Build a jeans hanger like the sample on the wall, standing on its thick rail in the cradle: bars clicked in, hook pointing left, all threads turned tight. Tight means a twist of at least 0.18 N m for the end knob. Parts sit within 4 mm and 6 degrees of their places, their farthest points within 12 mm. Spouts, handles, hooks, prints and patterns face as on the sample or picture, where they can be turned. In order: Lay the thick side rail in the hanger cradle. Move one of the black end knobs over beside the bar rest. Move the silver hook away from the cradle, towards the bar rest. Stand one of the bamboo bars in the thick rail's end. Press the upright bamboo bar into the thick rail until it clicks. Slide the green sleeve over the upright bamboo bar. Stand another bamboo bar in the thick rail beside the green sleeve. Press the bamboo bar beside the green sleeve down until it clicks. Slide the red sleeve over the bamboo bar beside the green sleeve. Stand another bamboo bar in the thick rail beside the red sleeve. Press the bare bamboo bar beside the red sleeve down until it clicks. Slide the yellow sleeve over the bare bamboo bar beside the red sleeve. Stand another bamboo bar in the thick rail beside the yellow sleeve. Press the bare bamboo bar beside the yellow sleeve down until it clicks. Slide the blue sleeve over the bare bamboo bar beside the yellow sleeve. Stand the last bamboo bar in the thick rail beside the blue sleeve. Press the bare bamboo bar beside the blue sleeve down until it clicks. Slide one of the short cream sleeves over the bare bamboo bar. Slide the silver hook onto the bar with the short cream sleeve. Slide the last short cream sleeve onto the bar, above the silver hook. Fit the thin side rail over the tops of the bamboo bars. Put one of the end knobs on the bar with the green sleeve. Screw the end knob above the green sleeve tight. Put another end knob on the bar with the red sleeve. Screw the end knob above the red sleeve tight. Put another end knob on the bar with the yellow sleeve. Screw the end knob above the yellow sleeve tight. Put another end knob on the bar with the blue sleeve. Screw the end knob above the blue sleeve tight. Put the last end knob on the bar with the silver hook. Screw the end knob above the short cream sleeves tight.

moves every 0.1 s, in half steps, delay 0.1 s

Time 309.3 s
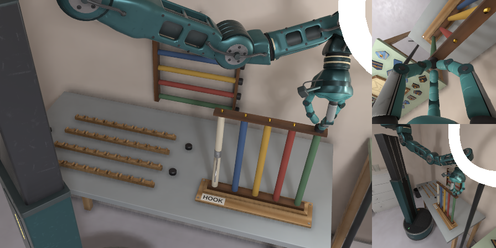C540 R593670460500600501500499600014t500485652i513508651m487507652e528620463

R496500497500390500500m496502500
R499500498500390500500t500498500
R501502497502390499500m499501500
R500504500501388497500
R499508498499396498500
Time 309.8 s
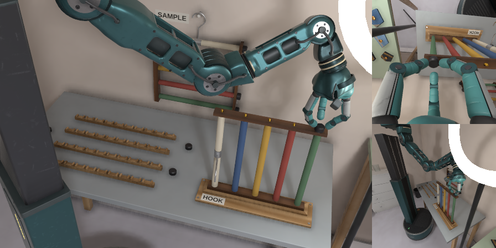C540 R592670460499600501419499558025t500479653i518510652m482510652e518636459

R500504500499432498500i501500500
hold
hold
R500502500500500500500
hold
